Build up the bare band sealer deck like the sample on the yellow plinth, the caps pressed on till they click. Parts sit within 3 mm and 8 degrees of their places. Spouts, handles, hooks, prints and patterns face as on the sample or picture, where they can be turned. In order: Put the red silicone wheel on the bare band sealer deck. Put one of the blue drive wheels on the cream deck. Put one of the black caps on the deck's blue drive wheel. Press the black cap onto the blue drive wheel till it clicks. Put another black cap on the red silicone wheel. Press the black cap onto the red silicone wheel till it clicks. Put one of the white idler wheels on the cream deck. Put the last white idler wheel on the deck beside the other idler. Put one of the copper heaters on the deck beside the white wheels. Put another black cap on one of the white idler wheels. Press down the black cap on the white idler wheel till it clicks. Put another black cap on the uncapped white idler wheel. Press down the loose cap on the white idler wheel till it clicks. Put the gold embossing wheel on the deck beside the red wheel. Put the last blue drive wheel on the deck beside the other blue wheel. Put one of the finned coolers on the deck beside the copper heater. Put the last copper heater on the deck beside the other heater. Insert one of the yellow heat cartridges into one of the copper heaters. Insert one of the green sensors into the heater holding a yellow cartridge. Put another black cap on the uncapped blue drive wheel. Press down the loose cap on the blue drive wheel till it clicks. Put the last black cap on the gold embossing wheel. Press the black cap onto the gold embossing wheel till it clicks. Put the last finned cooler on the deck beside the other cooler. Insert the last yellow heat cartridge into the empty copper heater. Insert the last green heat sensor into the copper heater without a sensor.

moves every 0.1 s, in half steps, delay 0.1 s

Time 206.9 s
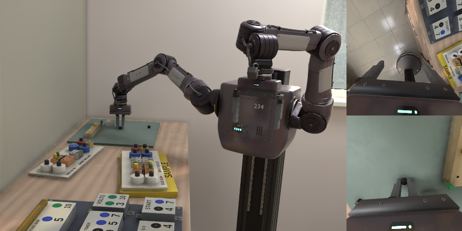C513 R436636758500600500400500504015e495541704 L563564515500600500414500551110e622505564

R504498502
hold
R502496500
R502486500
R504472500
R504456500
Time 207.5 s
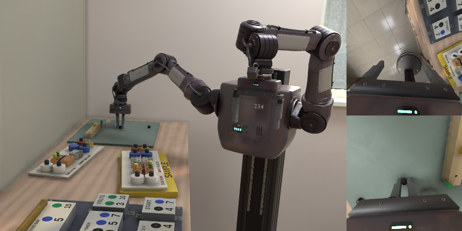C513 R436635758500600500400500504015e495541704 L563564515500600500414500551110e622505564

R502442498
R497436484498498500500
R490438465498496500500
R478452437500492500500
R469470414500488500500e495460458
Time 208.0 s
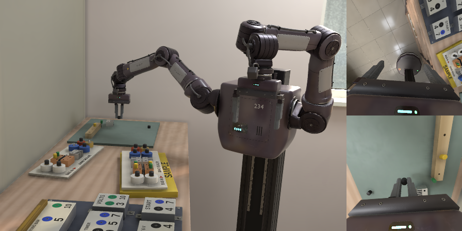C513 R434619753500600500400500501015e496533700 L563564515500600500414500551110e622505564

R466486404500484500500
R466494402498484500500
R466498402498484500500
R466498402498484500500
R464498400500484502500
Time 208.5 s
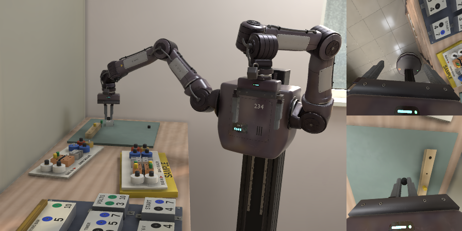C513 R423617726500600500401500487015e495524689 L563564515500600500414500551110e622505564

R464498400500484502500
R466498402500484500500
R466498402498484500500
R464498402498484500500
R464498402498484500500
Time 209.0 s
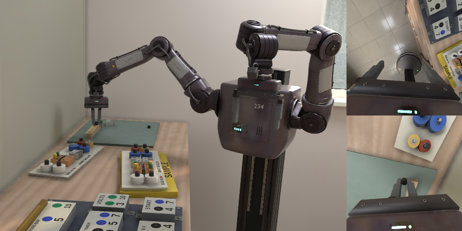C513 R413617698500600500404500471015e491522680 L563564515500600500414500551110e623505564

R466498402500484500500
R466498402500484502500
R466502402498484502500
R466508404498484500500
R471522418500488500500
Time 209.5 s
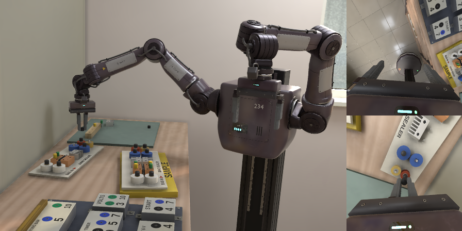C513 R403618670500600500410500457015e484524669 L563564515500600500414500551110e623505564

R478534435
R488532465498498502500
R497524490
R504514500
R504502500500500500500
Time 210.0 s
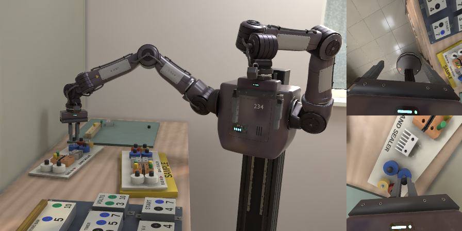C513 R398626659500600500412500453015e478530662 L563564515500600500414500551110e623505564

hold
hold
R504498502
hold
R504500502
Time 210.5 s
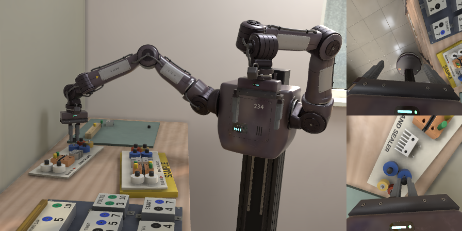C513 R398626658500600500412500453015e478530662 L563564515500600500414500551110e623505564

R502504500
R502508500
R502508500
R504508502
R504510502
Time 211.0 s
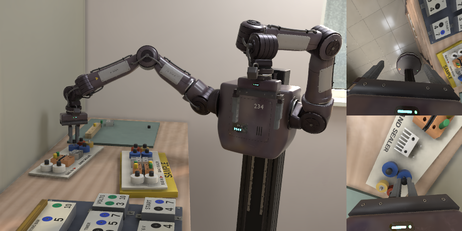C513 R398628658500600500412500453015e477531662 L563564515500600500414500551110e623505564

R504508502
hold
hold
hold
R504498502500500500510
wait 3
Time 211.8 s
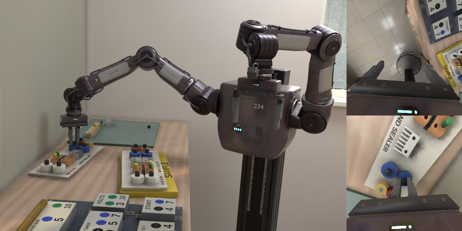C513 R398630658500600500412500453015e477532663 L563564515500600500414500551110e623505564

hold
hold
R502496500
R502488498
R502482498
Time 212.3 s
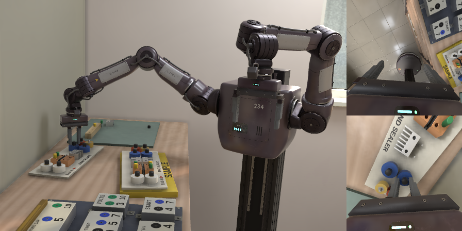C513 R398630659500600500412500453025e477532663 L563564515500600500414500551110e623505564

R504478500
R504480502
R504486502
hold
hold
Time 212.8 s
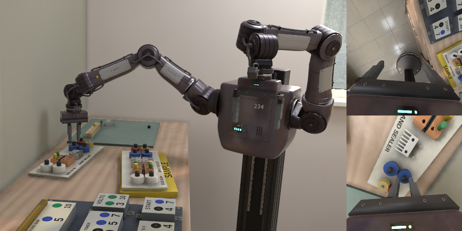C513 R398625658500600500412500453025e478530662 L563564515500600500414500551110e623505564

R502498500500500500475
hold
hold
hold
hold
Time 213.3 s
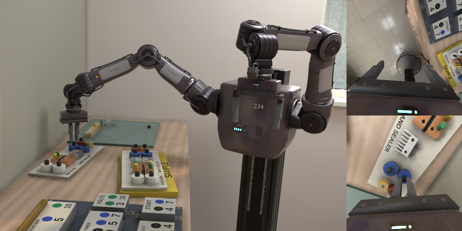C513 R398626658500600500412500453005e478530662 L563564515500600500414500551110e623505564

hold
R504498502
R504504502
R504512500
R502520500e491512490
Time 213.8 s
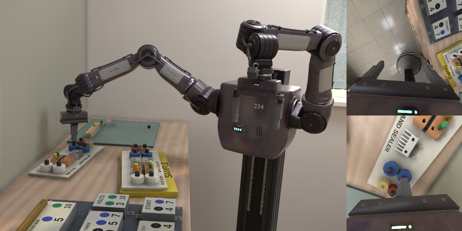C513 R398626658500600500412500453000e478530662 L563564515500600500414500551110e623505564

R502528502
R504540502
R504548502
R504534502
R504516502
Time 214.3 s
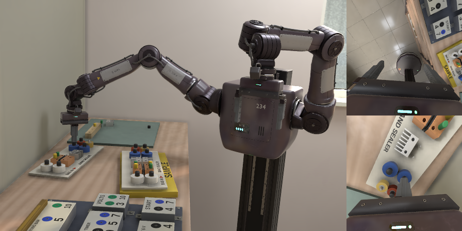C513 R398627658498600500412498453000e477531661 L565564515500600500414500551110e622505564

R504510502
hold
hold
hold
R504496500
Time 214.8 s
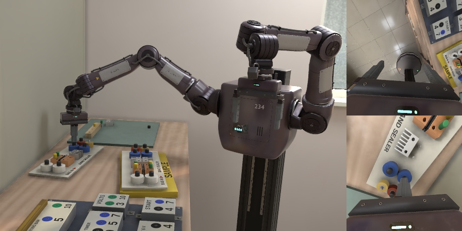C513 R398627658500600500412500453000e477531661 L564564515500600500414500551110e622505564

R504482506500500500532
R512460527500496500500
R525446553500492500500
R537456578500486502500
R542476596500480500500
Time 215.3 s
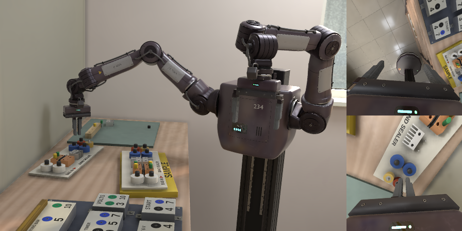C513 R401619666500600500414500449015e481526664 L563564515500600500414500551110e623505564

R542492602500476500500
R544498600500474500500
R548498599500474500500
R552496599500474500500
R554496597500474500500
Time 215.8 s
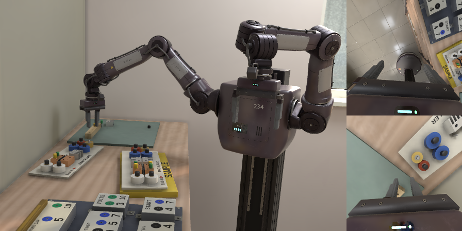C513 R413618694500600500428500431032e490520674 L563564515500600500414500551110e622505564

R556498595500474500500
R558500595502474500500
R560498593502476500500e515496513
R562498590500476500500e513498515
R564498590500474500500
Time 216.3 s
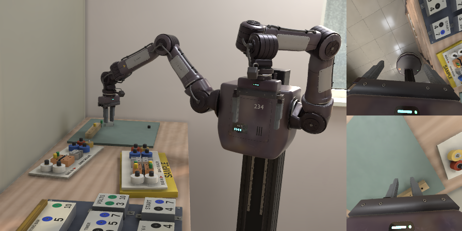C513 R428618720500600500447500415032e496518681 L563564515500600500414500551110e622505564

R565498588500474500500
R567498588500474500500
R571498586500474500500
R573500584500476500500
R573498582500476500500
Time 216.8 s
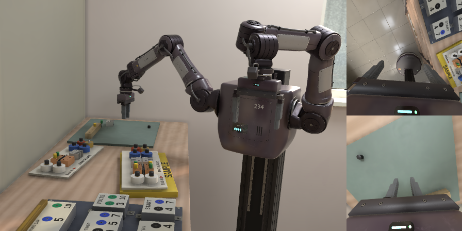C513 R446618744500600499470499405032e501518687 L563564515500600500414500551110e622505564

R575498582502474500500
R577502580502474500500
R579506575500476500500
R574516568500482500500
R563524556500488500500
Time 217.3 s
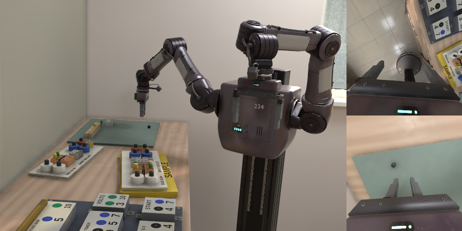C513 R467619766500600500493500400032e505521696 L563564515500600500414500551110e622505564

R540526536
R519524517
R508514506
R504504502
hold
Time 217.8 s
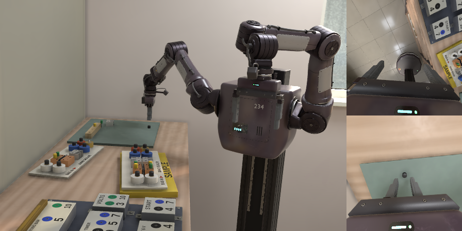C513 R474625773500600500496500400032e507526702 L563564515500600500414500551110e622505564

hold
R502510500
R502524498
R502538498
R502546500
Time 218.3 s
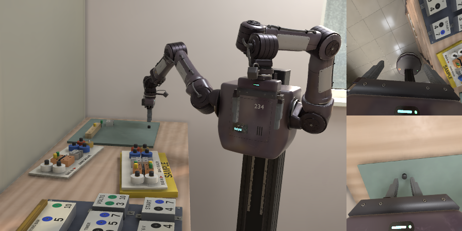C513 R474628773500600500496500400032e507527702 L563564515500600500414500551110e622505564

R502542500
R502528502
R502514500
hold
hold
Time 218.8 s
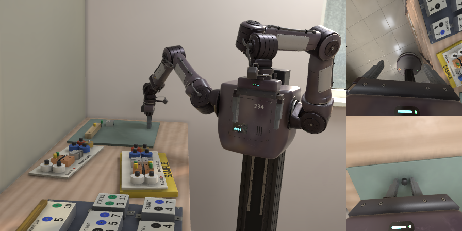C513 R474637773500600500496500400032e505531705 L563564515500600500414500551110e622505564

R502498500500500502496
R502498502
hold
hold
R502498500500500500496
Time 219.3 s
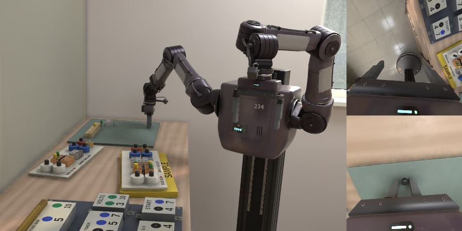C513 R474636773500600500496500400028e505531705 L563564515500600500414500551110e622505564

hold
R502500500500500500496
hold
R502498500500500500496
hold
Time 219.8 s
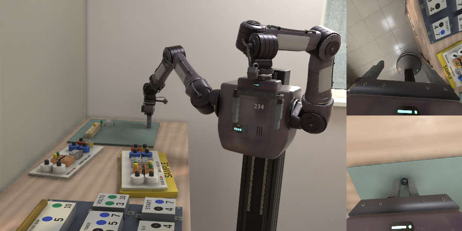C513 R474637773500600500496500400016e505531705 L563564515500600500414500551110e622505564

R504498500500500500496
hold
R502498502500500500496
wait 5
R502500500
hold
hold
hold
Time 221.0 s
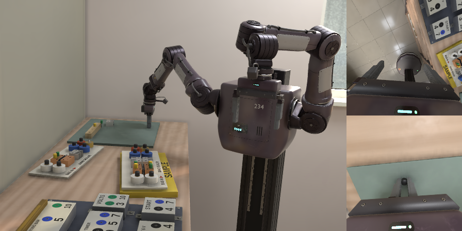C513 R474637773500600500496500400015e505531705 L563564515500600500414500551110e622505564

R502486500
R502472500
R504454500
R502442498
R489436489
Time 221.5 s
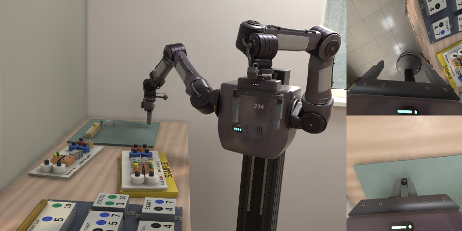C513 R474629772500600500496500400015e506528703 L563564515500600500414500551110e622505564

R470440476
R449454457
R430472438
R424486428
R425494426
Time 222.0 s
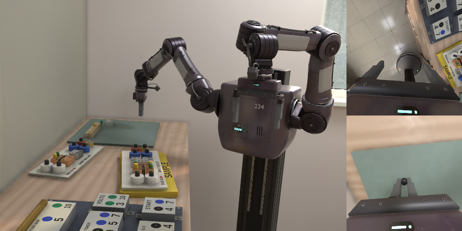C513 R461617761500600500496500400015e504521695 L563564515500600500414500551110e622505564

R429496424
R433498420
R435498418
R437498416
R441498413
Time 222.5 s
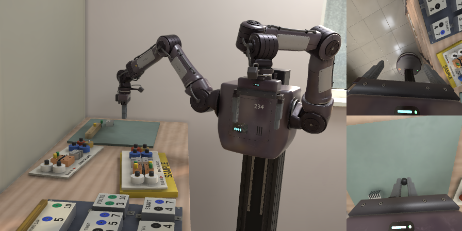C513 R441617739500600500496500400015e498518685 L563564515500600500414500551110e622505564

R445498411
R448500409
R450498407
R454496405
R458498404
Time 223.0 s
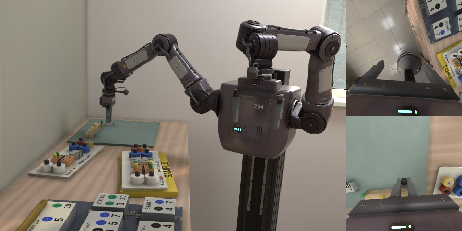C513 R425617713500600500496500400015e494517676 L563564515500600500414500551110e622505564

R460498402
R464500402
R468502400
R472508402
R479520413
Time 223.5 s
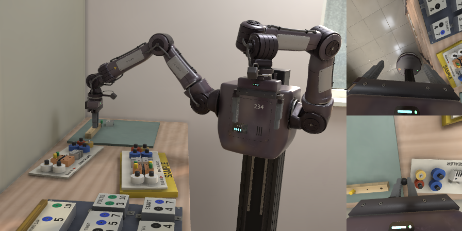C513 R415618686500600500496500400015e491517667 L563564515500600500414500551110e622505564

R486532431e476516473
R494534460
R499528488
R502514500
R504502502
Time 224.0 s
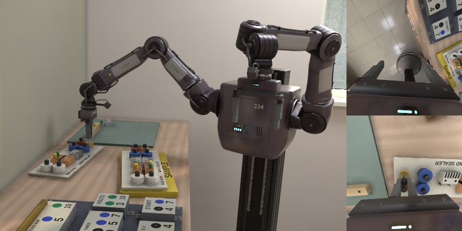C513 R412626673500600500496500400015e486520662 L563564515500600500414500551110e623505564

hold
hold
hold
hold
hold
R502496502
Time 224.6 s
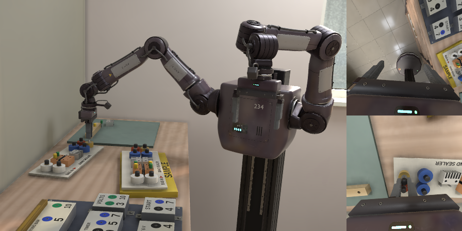C513 R412626673500600500496500400015e486520662 L563564515500600500414500551110e623505564

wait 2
R502498500
hold
R502502502
R502506502
R502508500
R502506500
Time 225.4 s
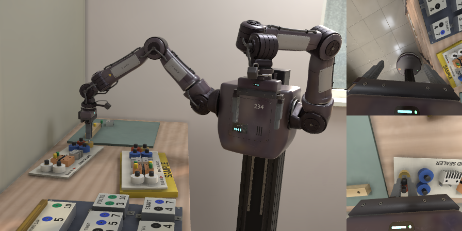C513 R411627673500600500496500400015e486520662 L563564515500600500414500551110e623505564

R504508500
R504510502
R502510502
R502506500
hold
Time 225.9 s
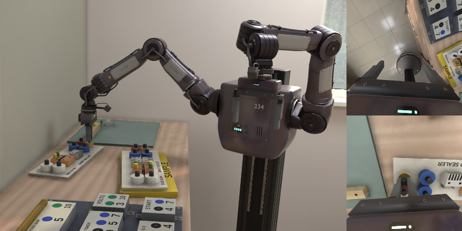C513 R411630673500600500496500400015e485522662 L564564515500600500414500551110e623505564

hold
hold
hold
R502498502500500500510
hold
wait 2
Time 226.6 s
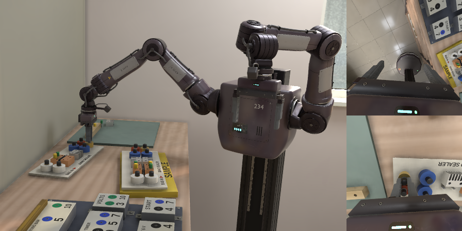C513 R411630673500600500496500400016e484522662 L563564515500600500414500551110e623505564

hold
hold
R504492500
R504484500
R504480500
R504480500
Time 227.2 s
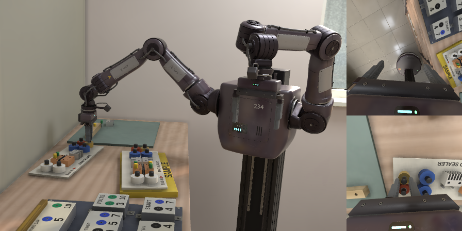C513 R411628673500600500496500400025e485521662 L563564515500600500414500551110e623505564

R502484502
hold
R502496500
R504498500500500502475
hold
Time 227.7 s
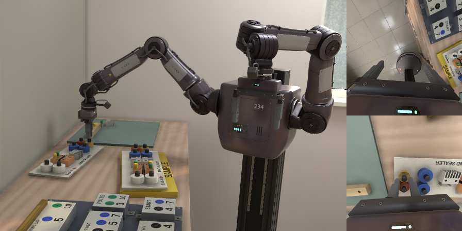C513 R411626673500600500496500400025e486520662 L563564515500600500414500551110e623505564

R502496500500500500500
R502496500
hold
hold
R502500502
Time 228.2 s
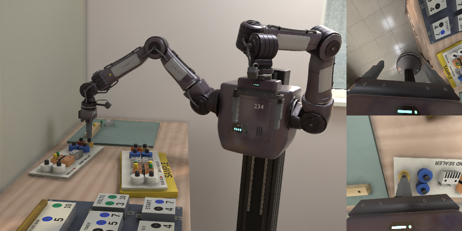C513 R412626673500600500496500400000e486520662 L563564515500600500414500551110e623505564

R502506502
R502512500
R504518500
R504526500
R504538502
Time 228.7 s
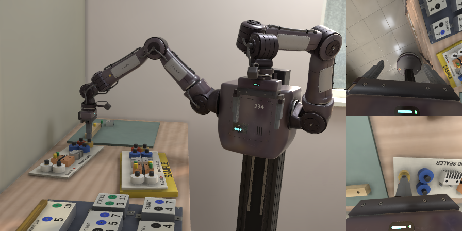C513 R411627673499600500496500400000e486521662 L564564515500600500414500551110e623505564

R504546502
R504532502
R504514502
R504510500
hold
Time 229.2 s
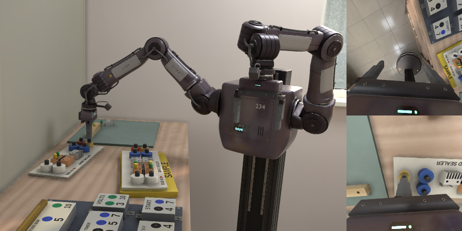C513 R411627673499600501496501400000e485521662 L564564515500600500414500551110e622505564

hold
hold
R504500500
R504488502
R503466514500508500500
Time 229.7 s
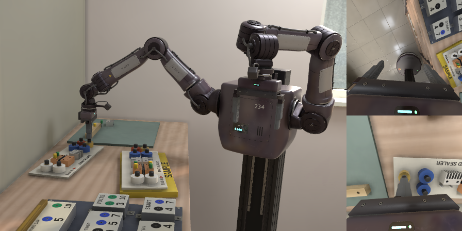C513 R411627673500600500496500400000e485521662 L563564515500600500414500551110e622505564

R506446530500518500500
R519452553498524500500
R532472572500528500500
R544490565500528500500
R551496545500524500500
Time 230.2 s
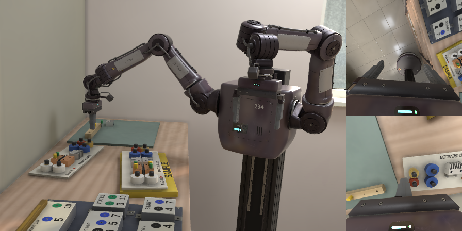C513 R415618684500600500479500402000e491517667 L564564515500600500414500551110e623505564

R545498523500516500500
R531498510
R516498503
hold
hold
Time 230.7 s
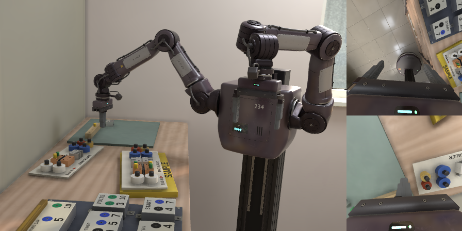C513 R424618690500600500467500405000e497513670 L564564515500600500414500551110e622505564

hold
B499499501
B492497506
B480491516
B467485528
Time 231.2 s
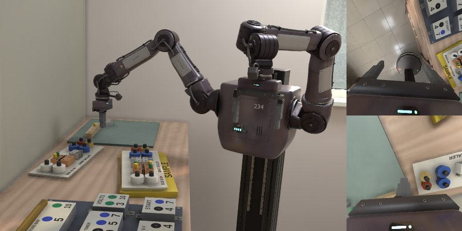C513 R423618690500600500468500405000e497513670 L564564516500600500414500550110e623505566

B457480537
B450477542
B449475543
B452476541
B459480535
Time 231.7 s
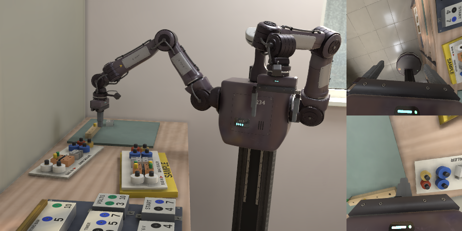C513 R420617693500600499481499402000e495513682 L584563540500600500407500538110e635505596

B469486527
B483492516
hold
hold
hold
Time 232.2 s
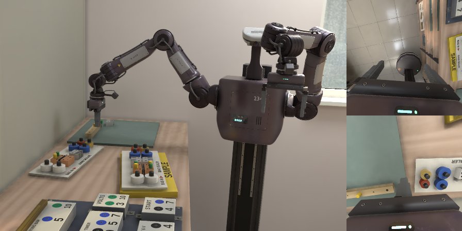C513 R417618693500600500490500400000e493513689 L593564555500600500404500530110e639505615

hold
hold
hold
hold
hold
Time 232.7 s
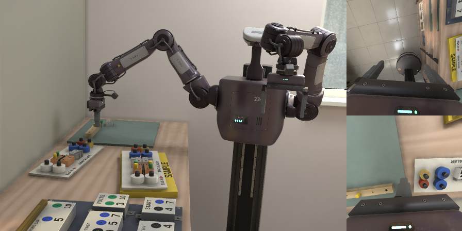C513 R417618692500600500490500401000e493513689 L593564554500600500405500530110e639505614

hold
hold
R503498516500500500540
R502498534500500500540
R501498558500498500540
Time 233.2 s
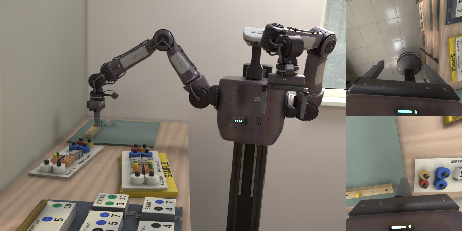C513 R417618693500600500490500401000e493513689 L593564553500600500405500530110e639505614

R503498580500496500540
R502498598498494500540
R502498606500494502540
R503498610500494502528
R503498608500492500500
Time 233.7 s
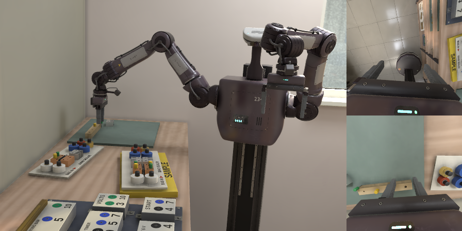C513 R417618716500600500494500400054e492515696 L593564554500600500405500530110e639505614

R503498608500492500500
R503498608500494500500
R501498610502494502500
R501500610502494502500
R503502608500492500500
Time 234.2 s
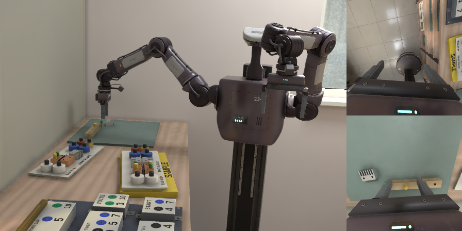C513 R416617746500600500500500400067e488522707 L593564554500600500405500530110e639505614

R502504606500492500500
R502514598
R501524584502496502500
R501528552
R501524524
